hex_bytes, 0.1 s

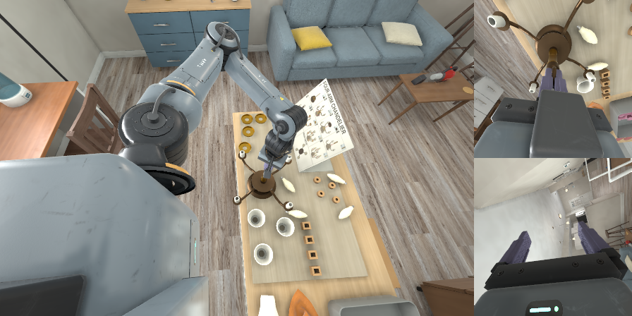R 452 242 -419, 98 -18 3, 16 95 26, 94. L 131 679 295, 0 100 0, 85 0 -52, 8. Base. Head 85 63. Camera 1724, 0 89 45, 100 0 0

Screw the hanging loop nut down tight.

8008008008008008000008008008008008007F77E4800800800800800
